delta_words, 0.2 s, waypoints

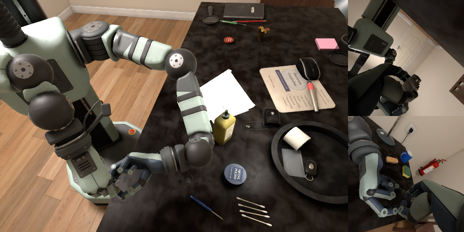R -182 444 152, 0 100 0, 52 0 -85, 0, tips 14 31 90, 16 46 91, 6 37 54, -9 35 49. L -170 463 152, -63 -1 -78, 78 0 -63, 31, tips 13 -18 104, 19 -61 105, 5 -61 105, -9 -36 47. Camera 603, -7 80 60, 100 9 0

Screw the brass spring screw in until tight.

R right 1 away 1 ccw 37 open 5t500496500i499504500m500500499r500500500 L up 1 away 1 close 15t502474492i499512497m500514496r500501501
